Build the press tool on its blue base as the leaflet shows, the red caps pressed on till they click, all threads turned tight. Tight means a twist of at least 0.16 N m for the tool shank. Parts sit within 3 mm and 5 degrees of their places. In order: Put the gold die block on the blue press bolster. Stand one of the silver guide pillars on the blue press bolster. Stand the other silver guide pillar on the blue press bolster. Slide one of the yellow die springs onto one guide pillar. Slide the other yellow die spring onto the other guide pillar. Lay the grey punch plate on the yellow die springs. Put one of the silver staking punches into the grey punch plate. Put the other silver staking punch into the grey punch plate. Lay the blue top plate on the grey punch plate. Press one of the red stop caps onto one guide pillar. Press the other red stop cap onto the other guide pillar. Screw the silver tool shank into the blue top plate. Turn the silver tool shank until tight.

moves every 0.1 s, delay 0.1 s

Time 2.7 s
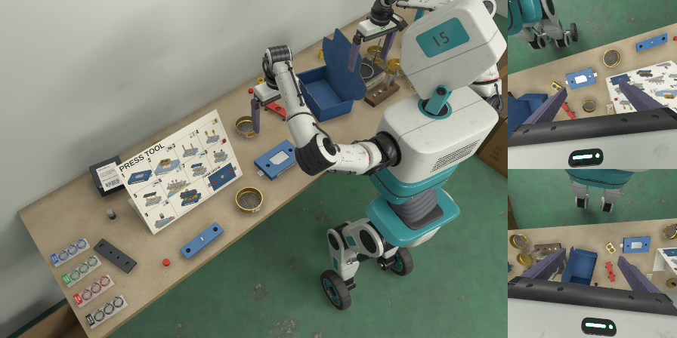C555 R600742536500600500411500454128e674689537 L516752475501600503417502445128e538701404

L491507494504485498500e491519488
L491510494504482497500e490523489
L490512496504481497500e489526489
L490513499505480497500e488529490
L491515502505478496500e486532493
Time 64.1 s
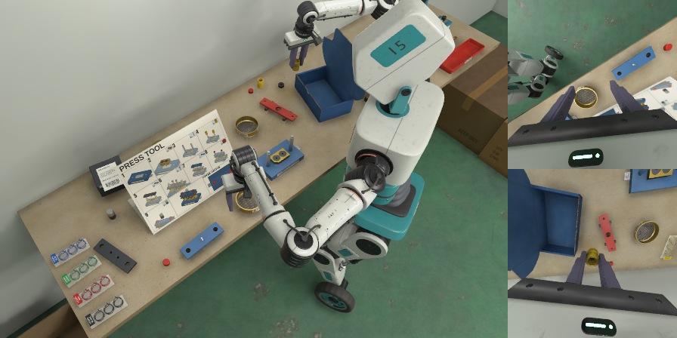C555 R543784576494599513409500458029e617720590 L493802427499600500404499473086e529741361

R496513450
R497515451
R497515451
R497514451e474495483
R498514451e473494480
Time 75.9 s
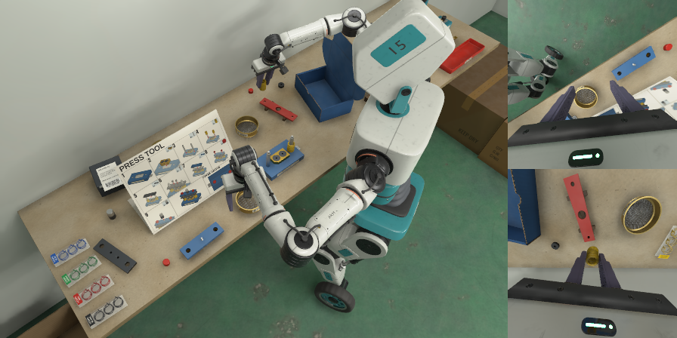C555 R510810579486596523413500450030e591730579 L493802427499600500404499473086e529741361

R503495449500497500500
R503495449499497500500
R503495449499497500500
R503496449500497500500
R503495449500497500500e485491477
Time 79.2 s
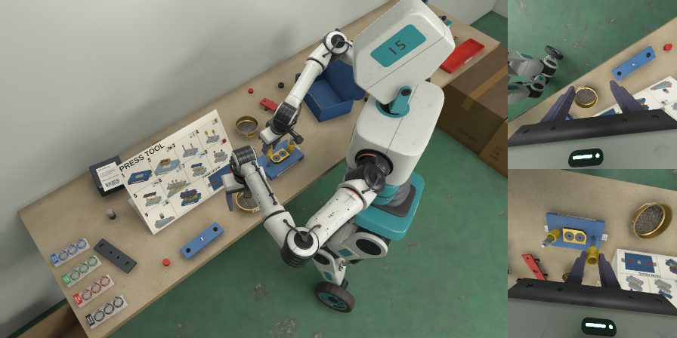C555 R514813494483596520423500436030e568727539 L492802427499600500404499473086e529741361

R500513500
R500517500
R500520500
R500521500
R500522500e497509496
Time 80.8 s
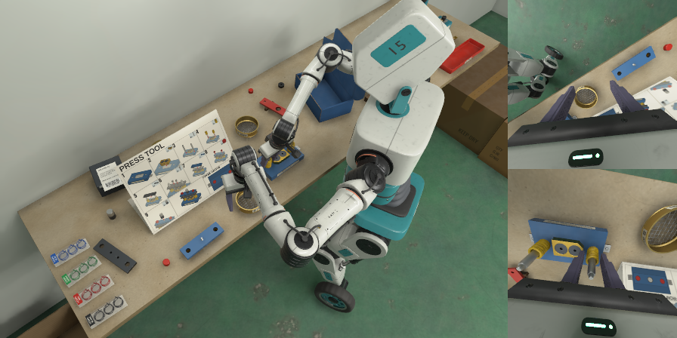C555 R514832494483596521423500436046e565736537 L493802427499600500404499473086e529741361

hold
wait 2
R500487500
R500472500
R501461500
R504457501500500499503
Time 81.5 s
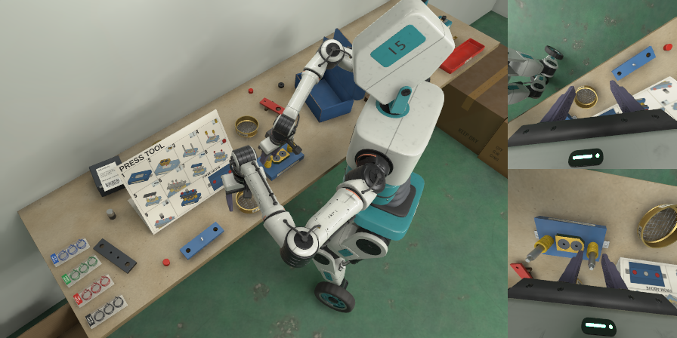C555 R514824494483596520423500436046e566733538 L492802427499600500404499473086e529741361

R519464503499500498500
R536474506497500497506
R546483507496500497500
R550488508496500496509
R550490508496501495500e519486527
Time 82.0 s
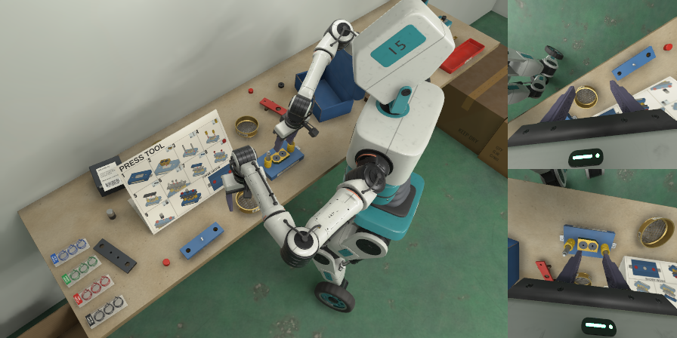C555 R530808497486598516423499436056e573721548 L493802427499600500404499473086e529741361

R550491510496501495504
R550491513496500495500
R548492518495500495500
R545494524495500495500
R540496530496501495500
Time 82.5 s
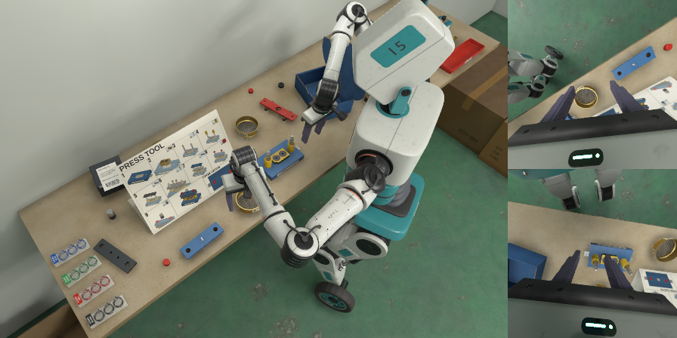C555 R557803504493599507423499436060e585716565 L492802427499600500404499473086e529741361

R534498535496501495500e540505539
R528500537497500496500
R522501533497500496500
R516501526498500496500
R509501514
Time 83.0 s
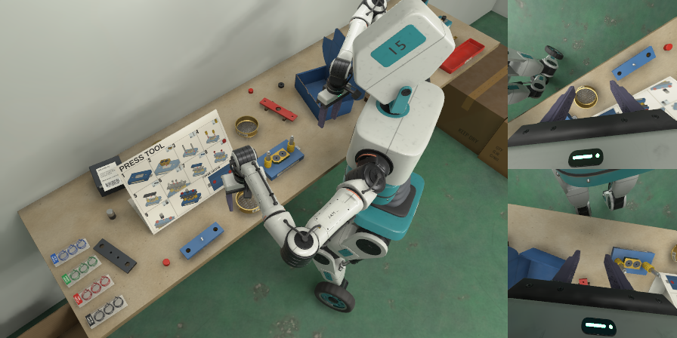C555 R573802522499600500423499436060e607720586 L493802427499600500404499473086e529741361

R503500504
hold
hold
hold
B500500496
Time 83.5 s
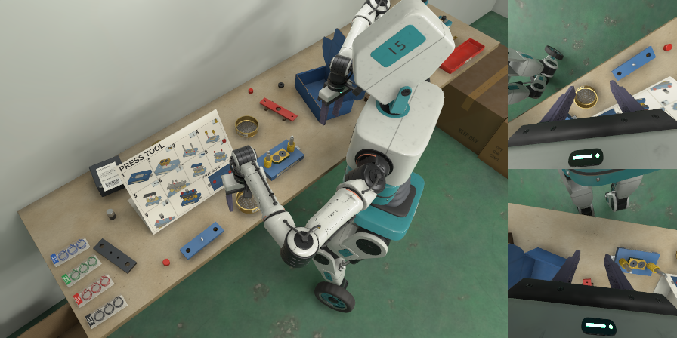C555 R574802525500600500423500436060e611721589 L493802427499600500404499473086e529741361

B499500489
B498500481
B498500473
L500500501 B497500466
B497500459
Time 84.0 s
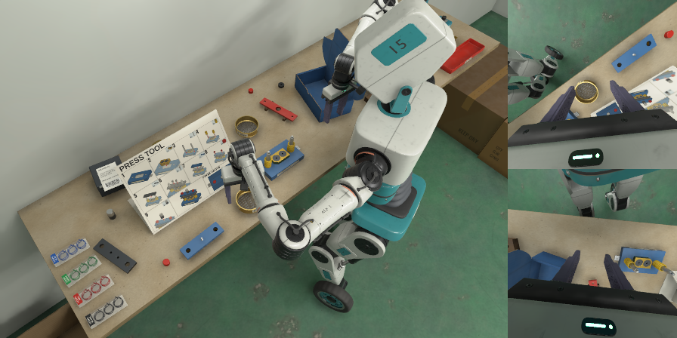C555 R579802527501600500419501442060e619721589 L491802435499600500402499479086e524741366

B496500452
B496500446
R501500500 B495500440
L500500501 B495501435
B494501431
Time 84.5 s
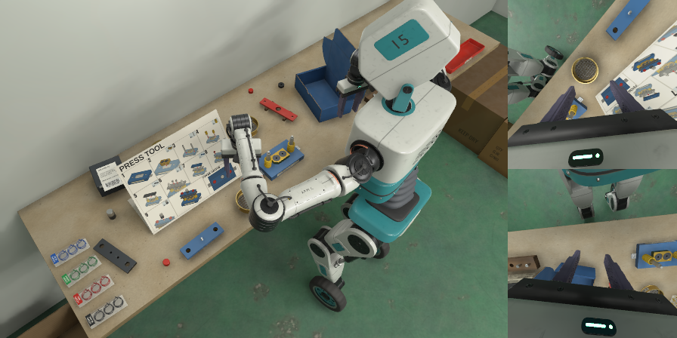C555 R597802534501600500407500462060e652721584 L490802465499600500400499503086e505741391

B494500427
B494500424
R501501501 B494501422
B494501420
R500500500500501500500 B493500419
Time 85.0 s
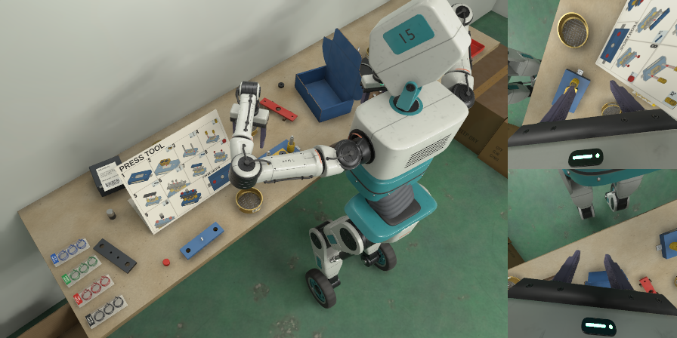C555 R619802536500600500401500488060e681721572 L497802498499600500404499529086e493741419

B493500419
B494500419
B494501421
B494501423
B494500426
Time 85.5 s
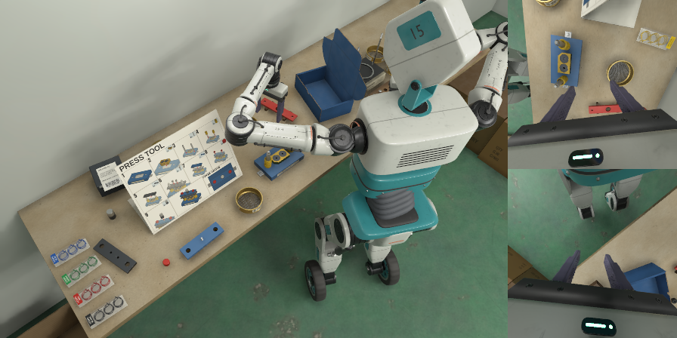C555 R645802531500600500402500520060e715721546 L517802532499600500418500557086e489741459

B494500430
R500500500 B495500434
B495501439
B496501445
B496500451
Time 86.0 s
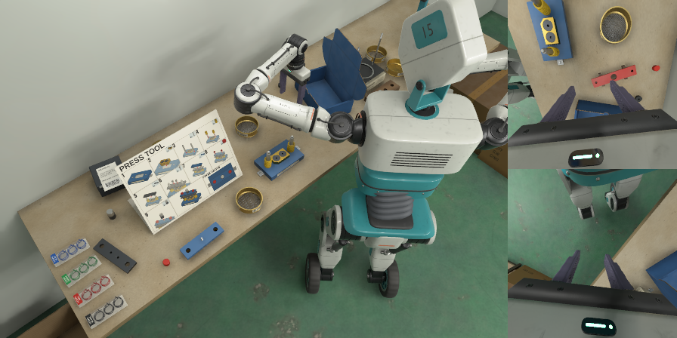C555 R663802521500600500410500544060e736721517 L540802555499600500435499576086e495741492

R500500500500499500500 B497500457
R500500500 B497500464
L499500500 B498500472
R499500500 B498500479
L499500500 B499500487
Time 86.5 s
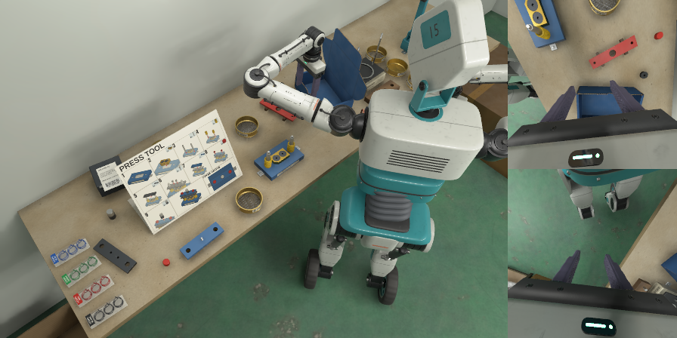C555 R673802513500600500417500556060e745722496 L556802565500600500447499585086e503741512

L499500499 B499500494
B495500499
B485500500
B473500500
R499499498 B462500500
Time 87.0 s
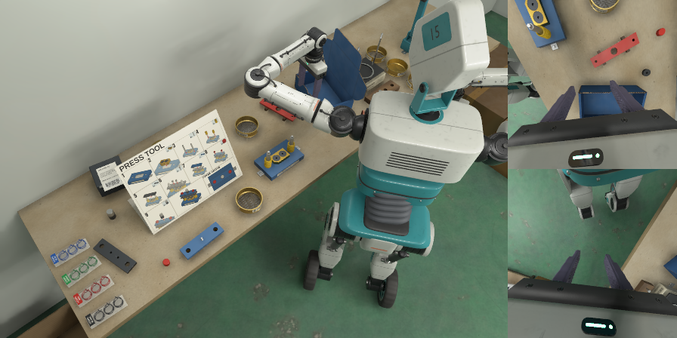C555 R672802507500600499418500557060e744722488 L556803560500600500448500585086e502741507

B454500500
B446500500
B441500500
B437500500
B436500500
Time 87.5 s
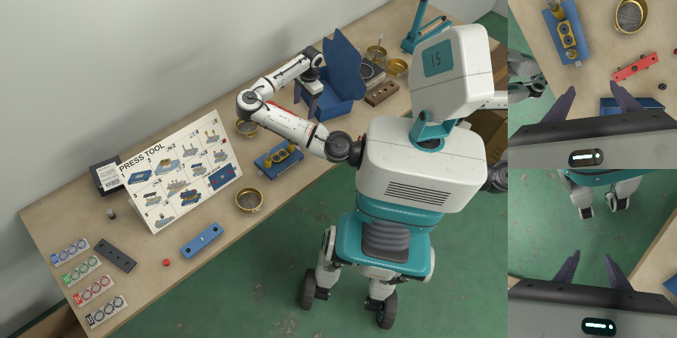C555 R666802481500600500418500557060e738721466 L549802533500600501448499585086e496741484

B437500500
B439500500
B444500500
B451500500
B460500500
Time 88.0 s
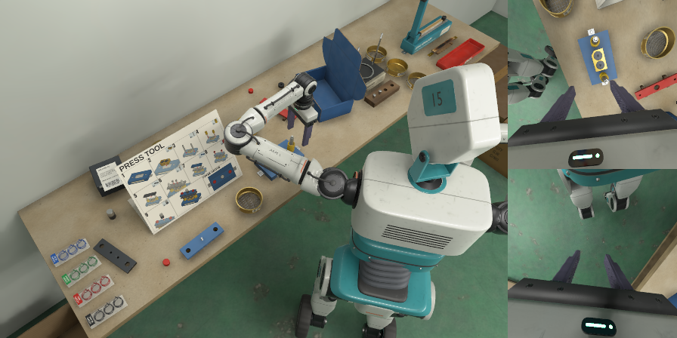C555 R658802448500600500418500557060e730721432 L541802500500600501448499585086e488741451

B469500500
B480500500
B491500500
B499500504
B503500512
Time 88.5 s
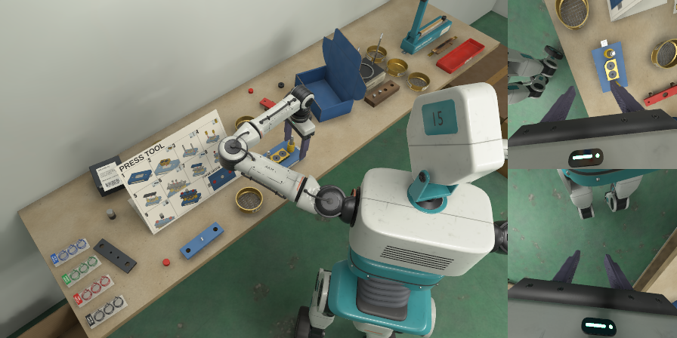C555 R655802436500600500418500557060e726721418 L538802488500600501448499585086e485741436

B505500522
B507500532
R500500501 L499500500 B508500541
L499500500 B510500549
R499500500 B511501557
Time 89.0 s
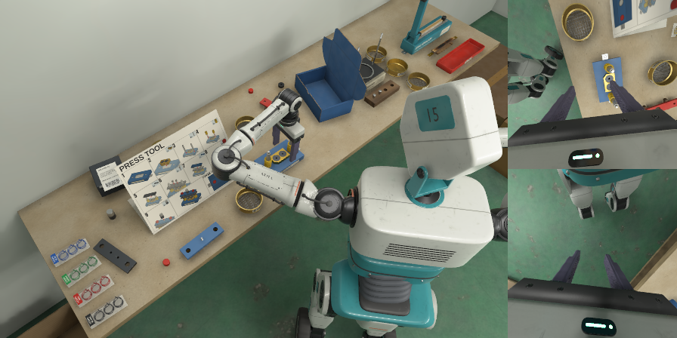C555 R647802446500600500411500545060e720721438 L524802482500600501437499577086e478741422

B513501564
B514501569
L499500499 B515501573
B515501576
B516501578
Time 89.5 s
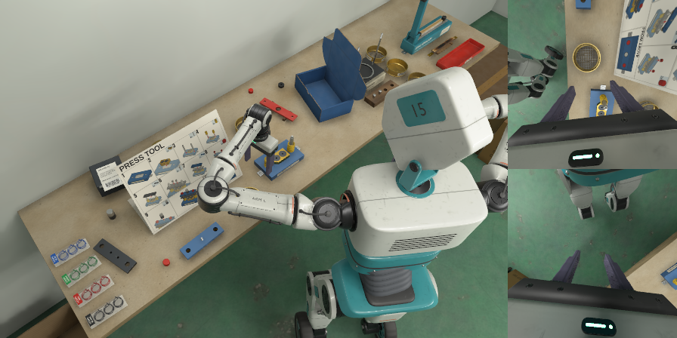C555 R629802460500600500403500523060e705721466 L501802465499600501420499560086e472741400

B516501578
B516501577
B515501575
B515501572
B514501568
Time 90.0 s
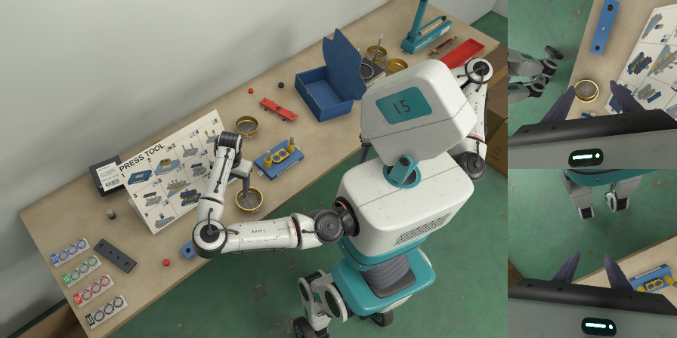C555 R601802472500600500400500490060e668721504 L479802435499600501405499531086e472742360

B513501562
L500500501 B511501555
B509501547
B508500538
B506500529
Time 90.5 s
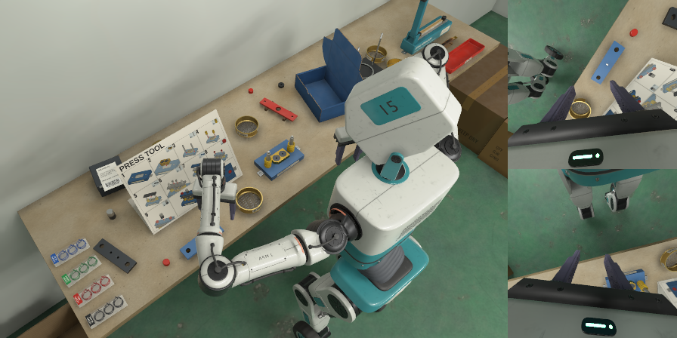C555 R582802474500600500404500470060e641721519 L470802414499600500401499511086e478741339

L501500501 B504500520
R501500500 B502500510
L500500501
hold
hold
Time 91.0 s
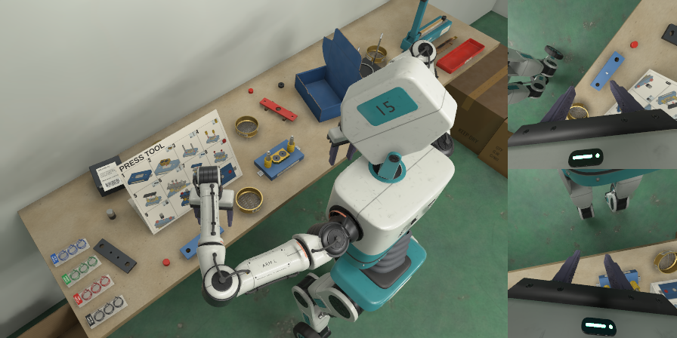C555 R579802474500600500406500467060e636721521 L469802410499600500400499508086e480741336

hold
L487502498502496501497
L473505497504492502500
L462507496505488502500
L455508495506486503500
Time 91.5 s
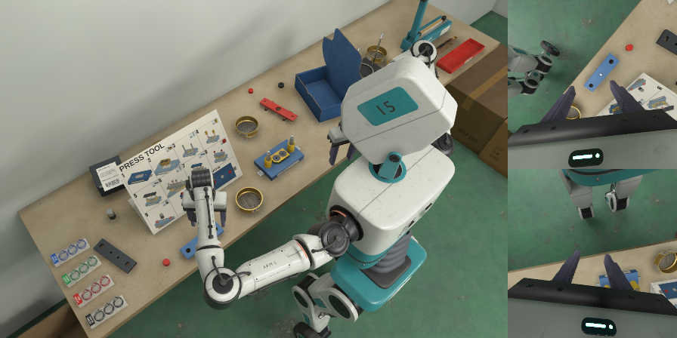C555 R579802474500600500406500467060e636721521 L461804409498600504400498499086e480742334

L451509494507485503500
L449509494507485504492
L449508494507485504500
L449508494507485504496
L448508494507485504500
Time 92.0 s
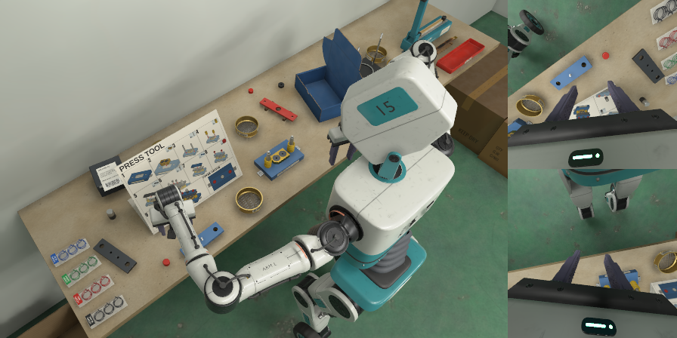C555 R579802474500600500406500467060e636721521 L433809406491598515405495470071e481745333

L448508494507484504497
L449508494507484504500e495497511
L449508495507484504497e493497515
L448507495507484504500e492499519
L449508494507485504497e491501522
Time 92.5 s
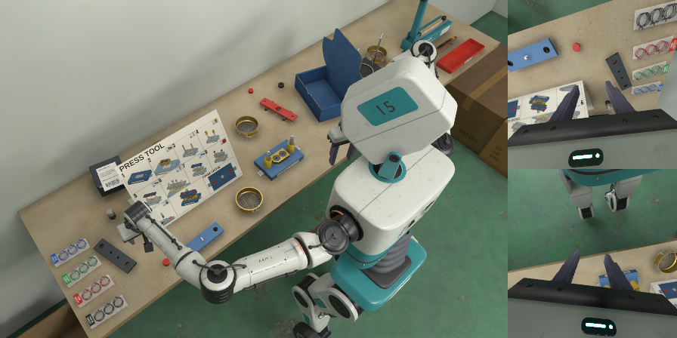C555 R579802474500600500406500467060e636721521 L405813403480595523418496443065e478744339

L450509494507485505500e491503524
L452510494507484505500
L457514495506485504500
L465521497505487504500
L479529499504490504500
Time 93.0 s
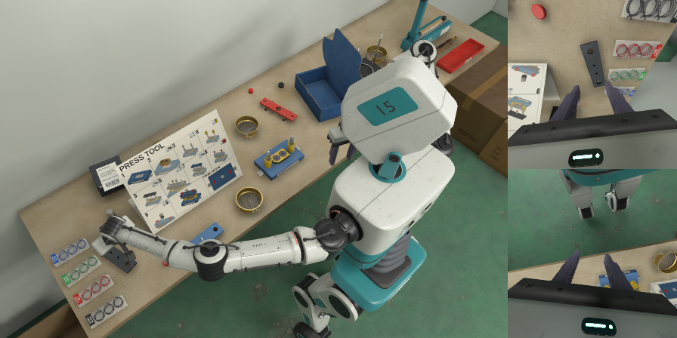C555 R579802474500600500406500467060e636721521 L380820399467590527438500422062e473748355

L492534500502493503497
L498529500501496502497
L499520501501498501497
L499510501500500501497
hold
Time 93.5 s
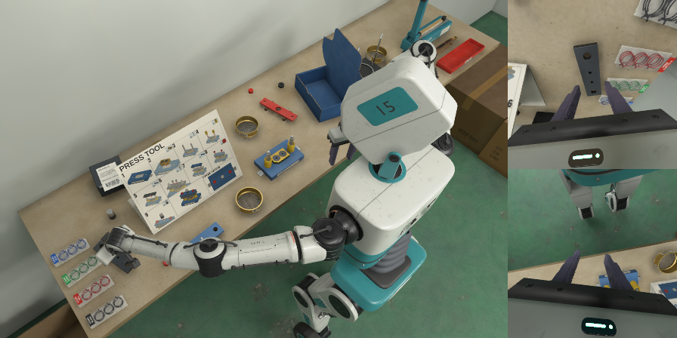C555 R579802474500600500406500467060e636721521 L376834399461588526445500416059e472756360

L501500500500500500500
hold
L500500500
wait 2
L500509500
L501517499
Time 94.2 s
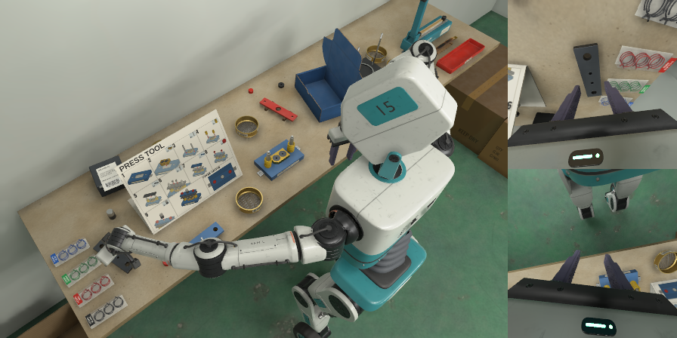C555 R579802474500600500406500467060e636721521 L376835399461588526445500416059e472757361

L501518500
L500514500
L501508500
hold
hold
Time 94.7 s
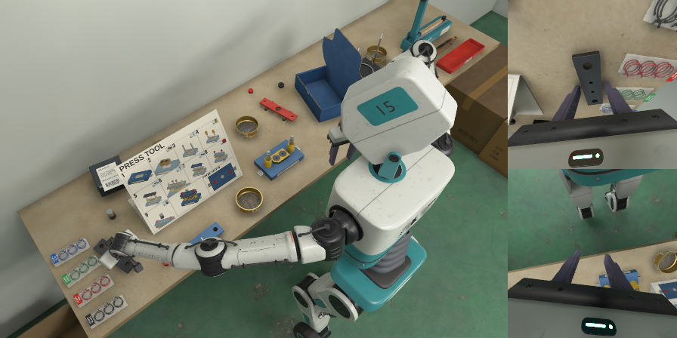C555 R579802474500600500406500467060e636721521 L376842399461588526445500416059e472761362

L499500500500500500460
L500500500500500500460
L500500500500500500460
L500500500500500500460
L500500500500500500490
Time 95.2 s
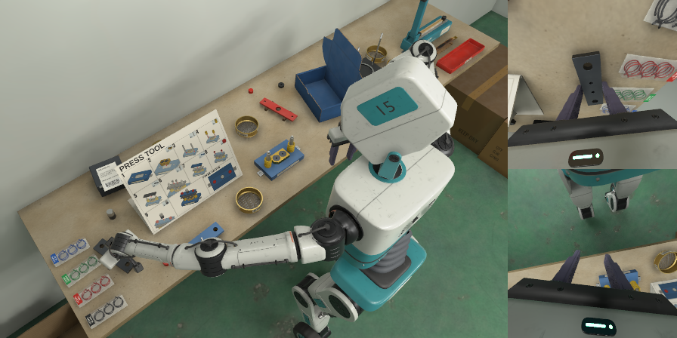C555 R579802474500600500406500467060e636721521 L376842399461588526445500417048e472761363

L500500500500500500490
L500500500500500500490
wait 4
L500486500500501500500
L500470500500503500500e499480490
L499454501500505501500
L501445501500508501500
L503442502501510500500
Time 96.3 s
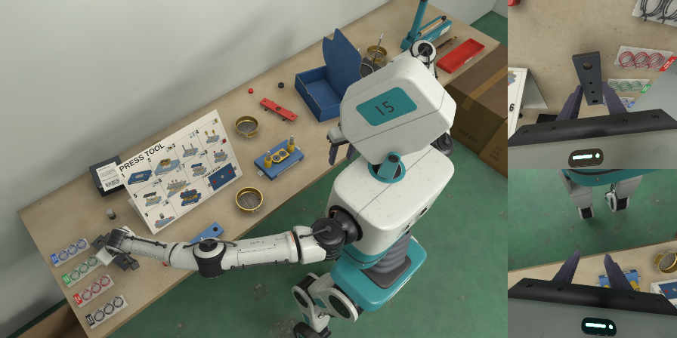C555 R579802474500600500406500467060e636722521 L376832399462589527441500419048e472754359

L506444504501510500500
L515449508501511501500
L526455514501514501500
L537468518501516500500e510487471
L546480522501516500500
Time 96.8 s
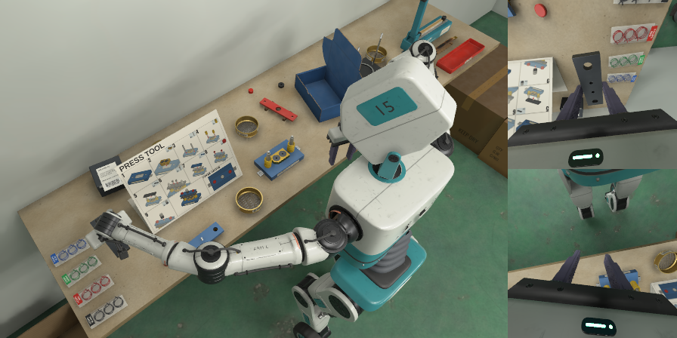C555 R579802474500600500406500467060e636722521 L385803403470589535423500436048e475743347

L550490523501515500500
L551495523501515500500
L552497523501514500500
L552497524501514500500
L552496524500514499500
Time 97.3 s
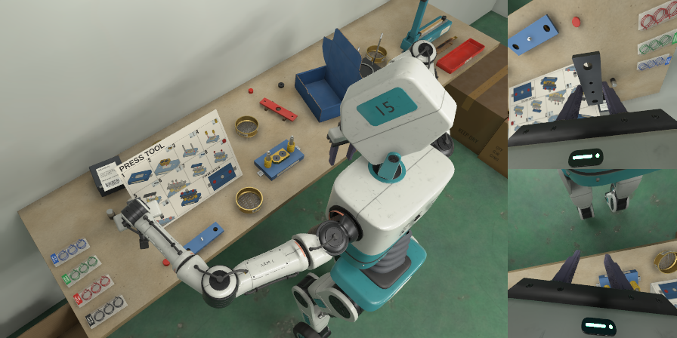C555 R579802474500600500406500467060e636722521 L410800414479588542410499457048e480745335

L551497523500514499500
L551498523501514500500
L551497524501514500500
L551497526501514499500e500496502
L550498527500514499500
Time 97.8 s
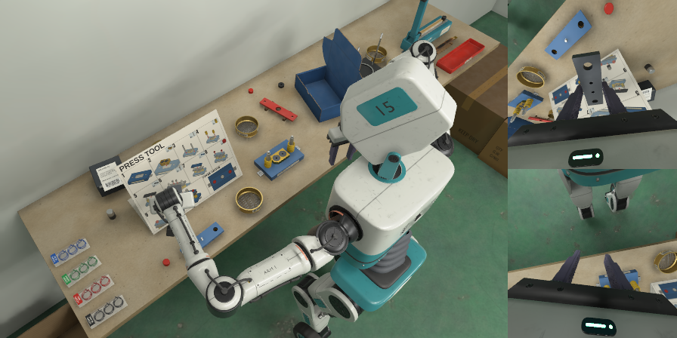C555 R579802474500600500406500467060e636721521 L441800428493589546401500485048e482746331

L548498528500514500500
L547499530501514500500
L545498532501515500500
L544499532500515500500e490489524
L543499534501514500500e490487529
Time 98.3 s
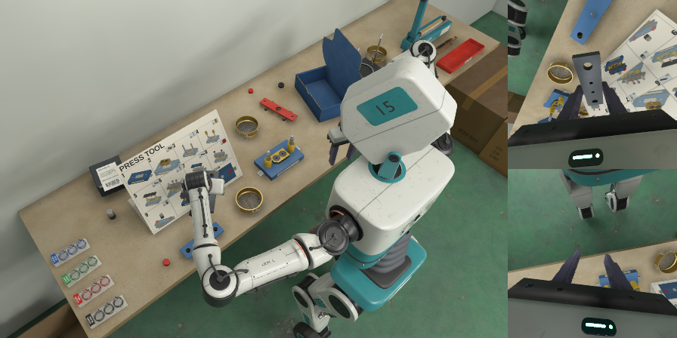C555 R579802474500600500406500467060e636721521 L467801444506589546401500513048e477742341

L541499535501513500500e490489533
L540500536500513499500e490491539
L539500538501514499500e492491542
L537500538501514500500e495491544
L536500538501513500500e497495545
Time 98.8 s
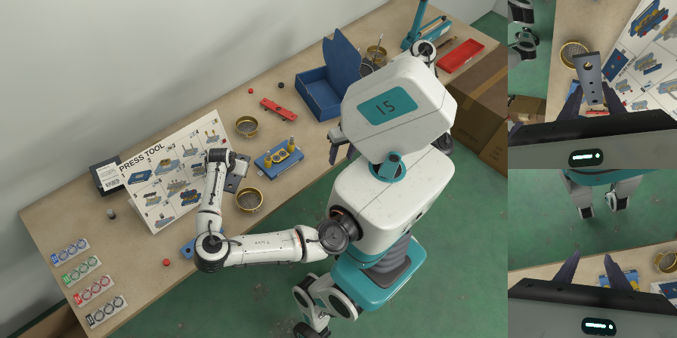C555 R579802474500600500406500467060e636721521 L490802465519589543408501538048e473736364

L537500539501513500500e500496547
L537501539501513500500e503498548
L536500539501513500500e506501548
L536500538501513500500e510501549
L536500538501513500500e514502550
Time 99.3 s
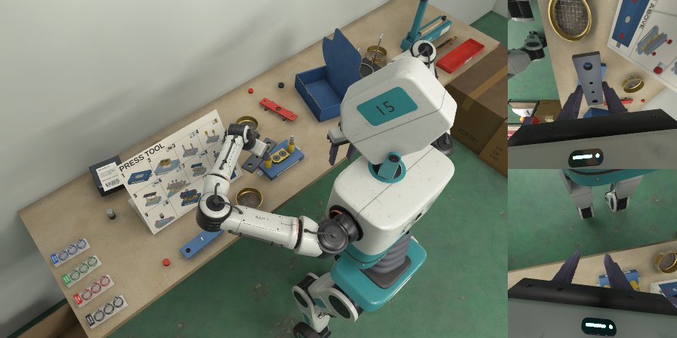C555 R579802474500600500406500467060e636721521 L510803486529589537421501561048e476736391

L535501538501513500500e517505548
L531504534501512500500e518508543
L525508527501509500500e516510534
L514510515501505500500e509509518
L503512505e502507504
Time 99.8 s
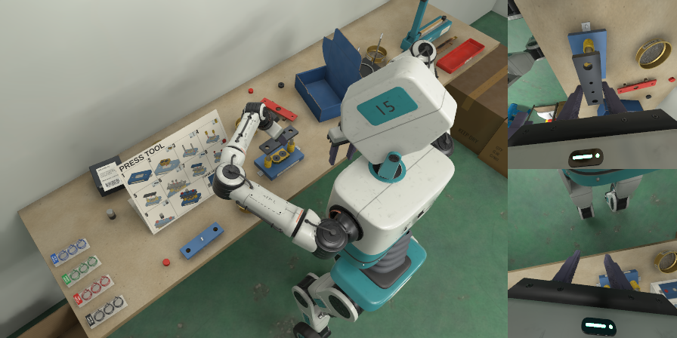C555 R579802474500600500406500467060e636721521 L527807504536589529435501576048e483739411

L498508500e499504499
L498503499e499502499
Le499500498
hold
hold
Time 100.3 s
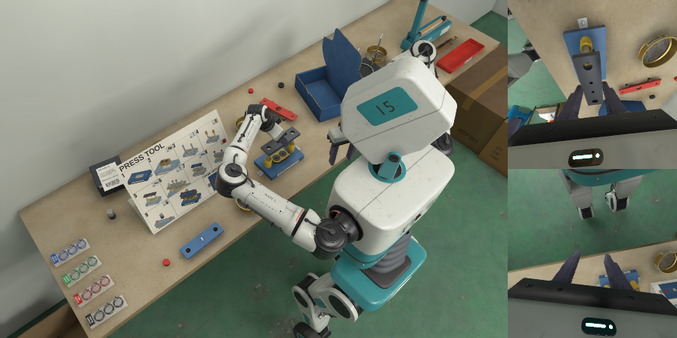C555 R579802474500600500406500467060e636722521 L528811505536588530436500577048e484742413

L500498499
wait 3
L500498499
L500500498501500499500
L500502497
L500503498
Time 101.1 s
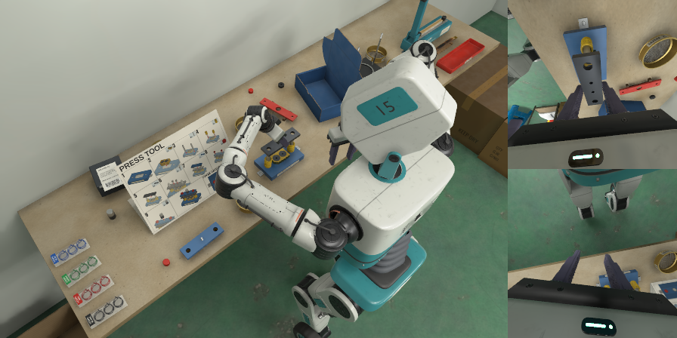C555 R579802474500600500406500467060e636722521 L528812504537588530436500577048e483743412

L500503499
L500503500
L500503500
L500503500
L500503499
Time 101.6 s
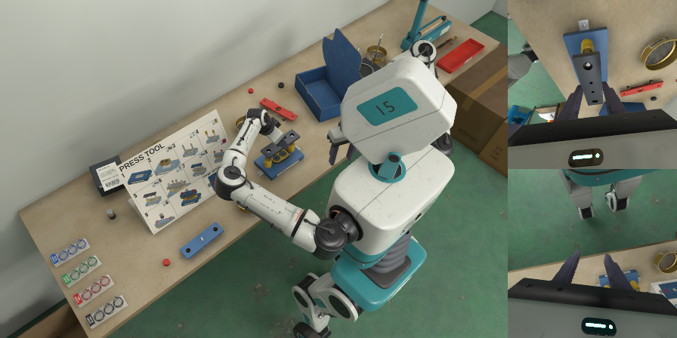C555 R579802474500600500406500467060e636722521 L528815504537588530436500577048e483744412

L500503499
L500503499
L500503500
L500503500
L500503500
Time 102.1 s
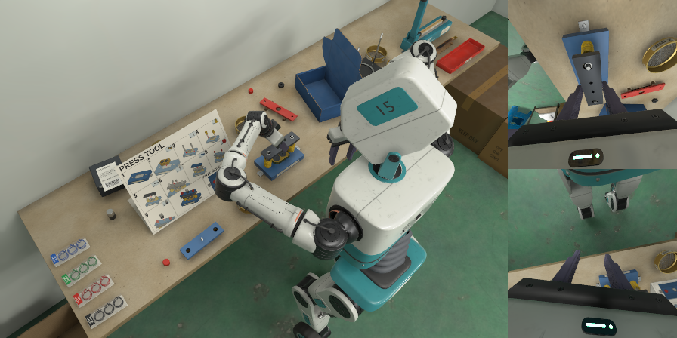C555 R579802474500600500406500467060e636722521 L528818504537588530436500577048e483746412

L500503500
L500503499
L500503499
L499503500
L500503500e501498502
